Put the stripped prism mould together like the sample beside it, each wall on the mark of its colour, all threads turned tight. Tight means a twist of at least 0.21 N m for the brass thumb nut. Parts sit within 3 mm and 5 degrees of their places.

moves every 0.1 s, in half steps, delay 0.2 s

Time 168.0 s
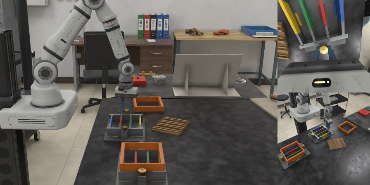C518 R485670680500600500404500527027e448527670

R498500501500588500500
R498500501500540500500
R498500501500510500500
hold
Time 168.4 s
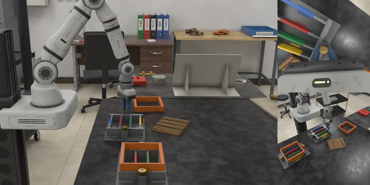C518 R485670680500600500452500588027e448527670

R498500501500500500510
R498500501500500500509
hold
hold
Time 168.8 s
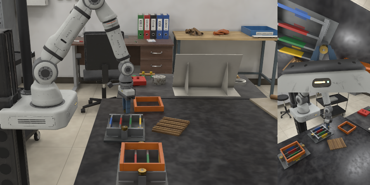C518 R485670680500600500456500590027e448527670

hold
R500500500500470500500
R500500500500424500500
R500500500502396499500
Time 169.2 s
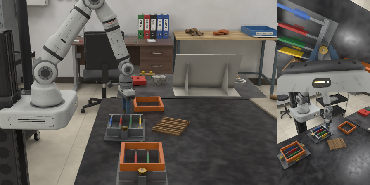C518 R485670681500600500456500590036e448527670

R500498500502388499500
R500498500500388500500
R500500500500388500500
R500500500500388500500
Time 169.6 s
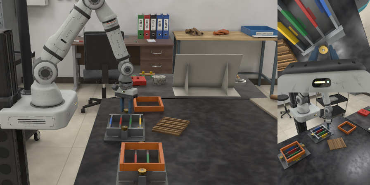C518 R485670681500600500405500533036e448527670

R500500500500388500500
R500500500500386500500
R500500500500386500500
R500500500500388500500
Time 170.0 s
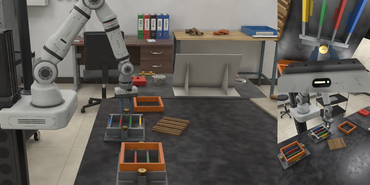C518 R485670681500600500408500461036e448527670

R500498500500388500500
R500498500500388500500
R500500500500388500500
R500500500500388500500
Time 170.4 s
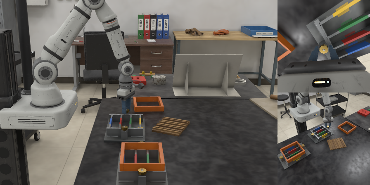C518 R485670681500600500469500405036e448527670

R500500500500388500500
R500500500500386500500
R500500500500386500500
R500500500500388500500
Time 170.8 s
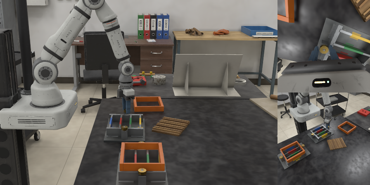C518 R485670681500600500559500419036e448527670

R499500498500388500500
R499500498502388499500
R500498500502388499500
R500498500500388500500
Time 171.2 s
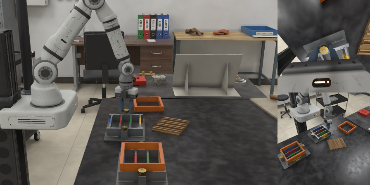C518 R485670681500600500598500481036e448527670

R500500500499386498500
R500500500499386498500
R500500500500388500500
R500500500500418500500
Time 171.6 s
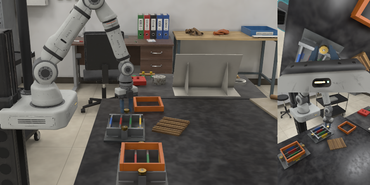C518 R485670681500600500580500561036e448527670

R500500500500462500500
hold
hold
R500500500500502500464
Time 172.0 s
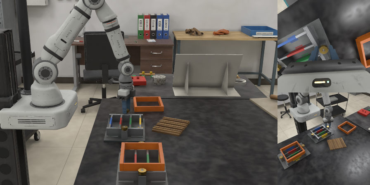C518 R485670681500600500532500595036e448527670

hold
hold
hold
hold
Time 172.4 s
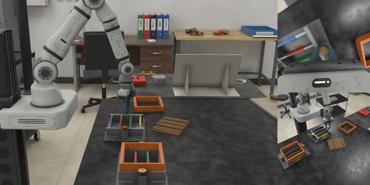C518 R485670680500600500533500595028e448527670

hold
R500498500500504500500
R500498500500518500500
R500498500500542500500
R500498500500576500500
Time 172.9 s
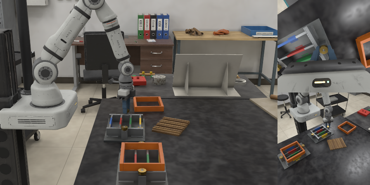C518 R485670680500600500535500594027e448527670

R500498500500604500500
R500500500500616500500
R500500500500618500500
R500500500500618500500
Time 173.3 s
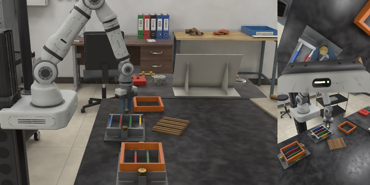C518 R485670681500600500589500546027e448527670

R500500500500618500500
R499500498500620500500
R497500500500620500500
R497500500500618500500
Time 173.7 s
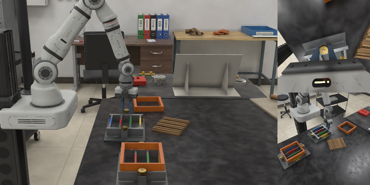C518 R485670681500600500596500471027e448527670

R497500500500618500500
R497500500500618500500
R497500500500618500500
R497500500500620500500
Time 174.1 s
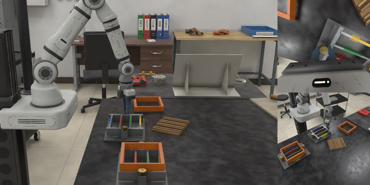C518 R485670680500600500527500404027e448527670

R497500502500620500500
R497500502500618500500
R497498502500618500500
R497498502500618500500
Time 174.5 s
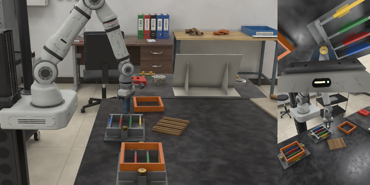C518 R485670680500600500451500413027e448527670

R497498502500618500500
R497500502500618500500
R498500504500618500500
R498500504500620500500
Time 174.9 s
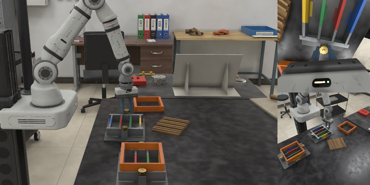C518 R485670680500600500401500483027e448527670

R500500503500620500500
R500500503500618500500
R500500503500606500500
R500498503500564500500
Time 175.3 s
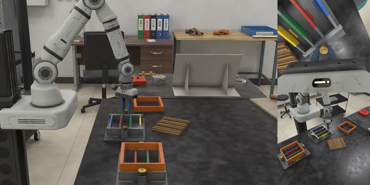C518 R485670680500600500425500566027e448527670

hold
hold
R500500500500500500500
hold
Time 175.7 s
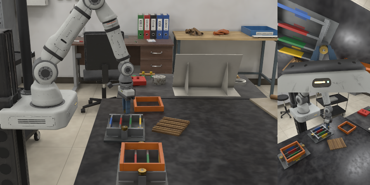C518 R485670680500600500456500590027e448527670

hold
hold
hold
R500500500500500500510
R500500500500500500509
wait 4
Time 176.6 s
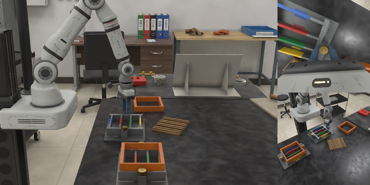C518 R485670680500600500456500590036e448527670

R500498500500480500500
R498498501500440500500
R500500503500408500500
R501500502500392500500
R500500500501386502500
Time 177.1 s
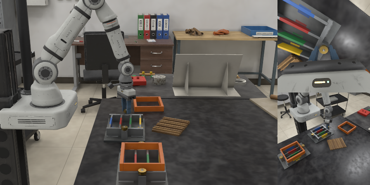C518 R485670680500600500439500579036e448527670

R500498500501386502500
R500500500500386500500
R500500500502386499500
R499500498500386500500
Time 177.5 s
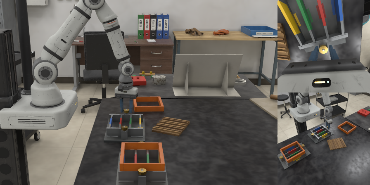C518 R485670681500600500400500509036e448527670

R499498498500386500500
R500500500500386500500
R500500500500386500500
R500500500500386500500
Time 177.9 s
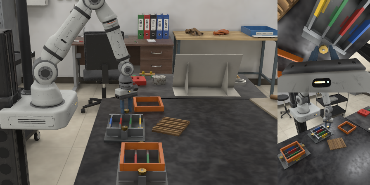C518 R485670680500600500428500430036e448527670

R500500500500386500500
R500500500500386500500
R500500500500386500500
R500498500500386500500
